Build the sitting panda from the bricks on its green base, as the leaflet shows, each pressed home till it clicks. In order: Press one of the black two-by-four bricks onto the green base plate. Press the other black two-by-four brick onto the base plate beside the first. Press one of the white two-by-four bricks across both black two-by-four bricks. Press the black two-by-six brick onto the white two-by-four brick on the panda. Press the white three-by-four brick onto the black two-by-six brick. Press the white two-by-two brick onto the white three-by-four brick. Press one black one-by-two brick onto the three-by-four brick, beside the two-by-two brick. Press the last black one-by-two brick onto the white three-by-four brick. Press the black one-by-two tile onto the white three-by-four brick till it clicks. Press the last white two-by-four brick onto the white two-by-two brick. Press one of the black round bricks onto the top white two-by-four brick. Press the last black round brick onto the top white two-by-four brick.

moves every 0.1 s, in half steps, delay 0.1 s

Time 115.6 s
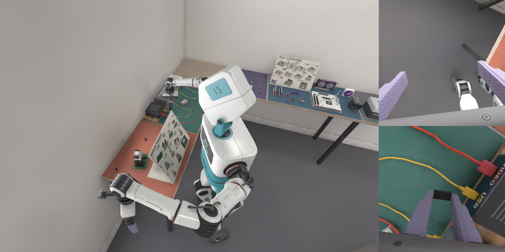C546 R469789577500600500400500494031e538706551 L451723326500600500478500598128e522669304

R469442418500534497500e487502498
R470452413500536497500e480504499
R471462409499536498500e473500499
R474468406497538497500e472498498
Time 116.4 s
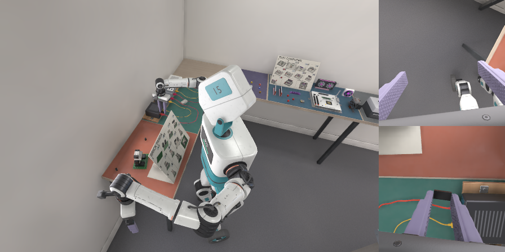C546 R457768539503600500411502545031e529705550 L451723326500600500478500598128e522669304

R478488400500536500500
R478490400500538500500
R476492399500538500500
R475496400500538500500
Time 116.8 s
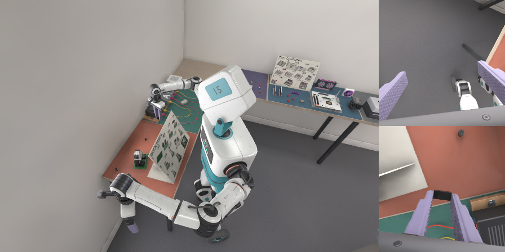C546 R451765516503600500427502568031e517703548 L451723326500600500478500598128e522669304

R475500400500538500500e435488471 Le502500499
R472502400500538503500
R472504400500536503500
R472508400500536503500
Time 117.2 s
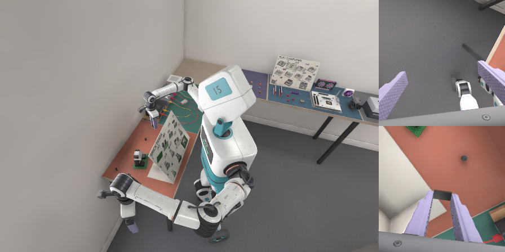C546 R446765494502600500449501586031e502701541 L451723326500600500478500598128e522669304

R469510403500538503500
R467514404500538503500
R466518405500536503500e434492433
R462522406500534503500e437494427
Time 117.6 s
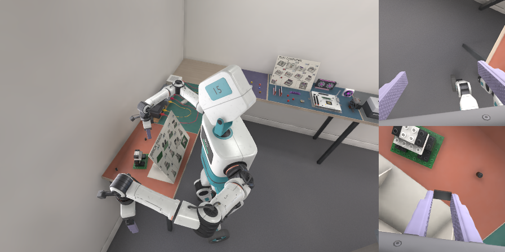C546 R439767472501600500475500597031e487701529 L451723326500600500478500598128e522669304

R461524409500530503500e443504425
R467528422498520501500
R473530441498512501500
R481526466
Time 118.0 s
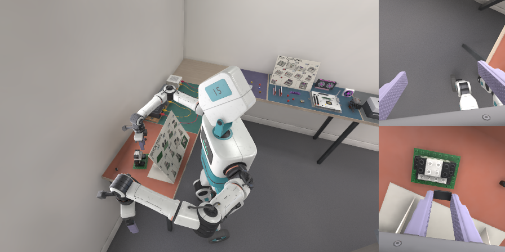C546 R431773452501600500497500600031e474701513 L451723326500600500478500598128e522669305

R492522488
R497512497
R500504500
hold
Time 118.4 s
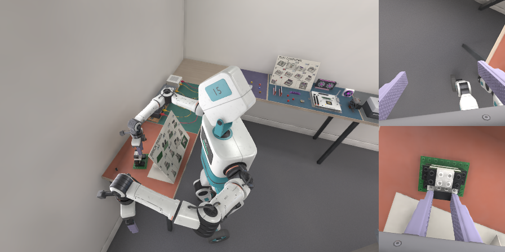C546 R428778447500600500499500600031e472703508 L451723326500600500478500598128e522669305

hold
R500512500
R498522501
R497524503
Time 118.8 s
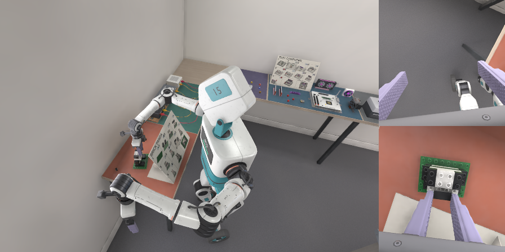C546 R429779448500600500499500600031e472704509 L451723326500600500478500598128e522669305

R494518500
R497512500
R500508500
R500508500
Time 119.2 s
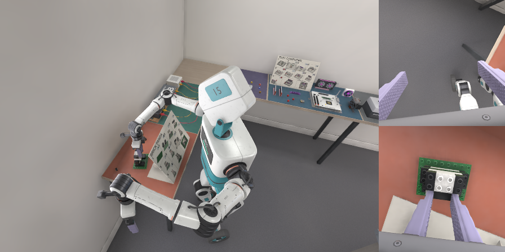C546 R428783448500600500499500600031e472705508 L451723326500600500478500598128e522669305

R500510500
hold
hold
R500510500
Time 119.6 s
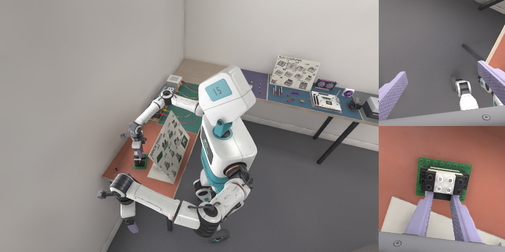C546 R428784448500600500499500600031e472706508 L451723326500600500478500598128e522669305

R500516500
hold
hold
R500504500
R500498500
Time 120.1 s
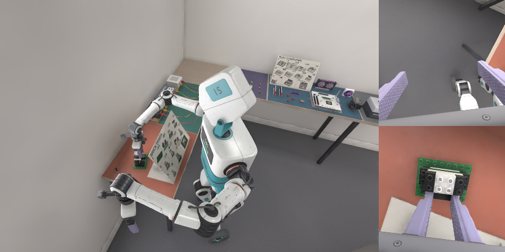C546 R428785448499600500499500600031e471706508 L451723326500600500478500598128e522669305

hold
hold
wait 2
R497496500
hold
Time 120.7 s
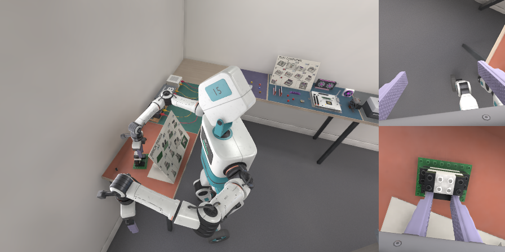C546 R428785448500600500499500600031e472706508 L451723326500600500478500598128e522669305

hold
hold
R500500500500500500516
hold
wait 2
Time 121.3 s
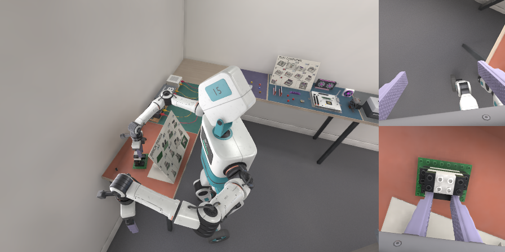C546 R428785448500600500499500600031e471706508 L451723326500600500478500598128e522669305

hold
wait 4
R501502502
hold
R500502500
